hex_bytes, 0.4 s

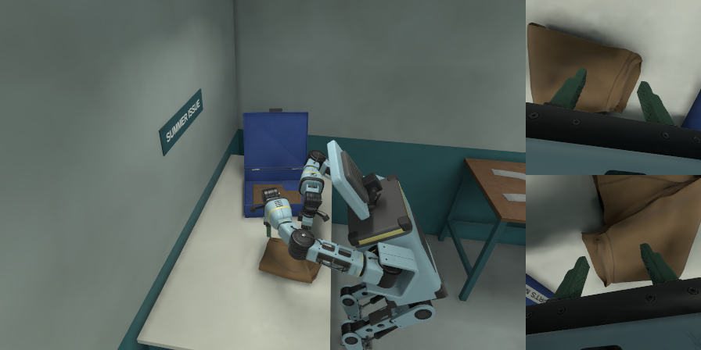R 207 1155 1237, -12 99 -1, -19 -4 -98, 73. L 43 1154 1264, 2 100 1, 19 -1 98, 73. Base. Camera 1292, 0 55 84, 100 -1 0

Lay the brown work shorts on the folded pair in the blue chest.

8B8B4C8448B785F84F4E77F751282F79982A8644D3801804800
